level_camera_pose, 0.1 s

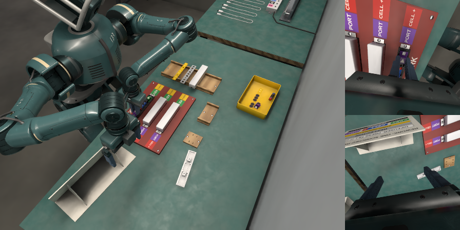R -156 688 394, 0 100 0, 56 0 83, 110. L -175 873 696, 0 100 0, -87 0 49, 14. Base. Camera 1682, -1 79 61, 100 1 0
R461672349500600500556500583110 L456718424500600500413500549014 B500500500

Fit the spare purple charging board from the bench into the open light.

R461672348 L456719424500600500413500549009
